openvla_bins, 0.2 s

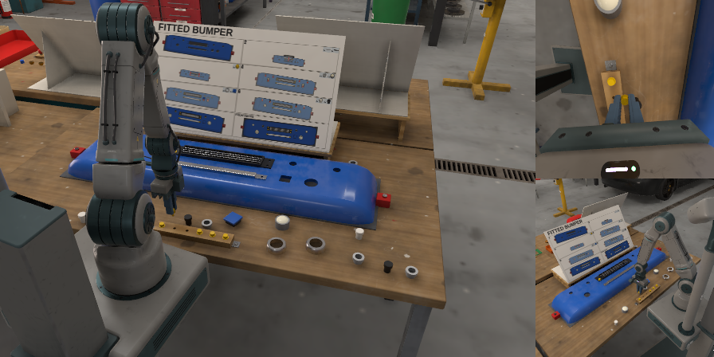R -285 88 1306, -1 82 57, 26 -55 80, 12. Base. Camera 890, 0 -82 -57

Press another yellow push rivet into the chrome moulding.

119 100 149 129 129 127 0 128 128 128
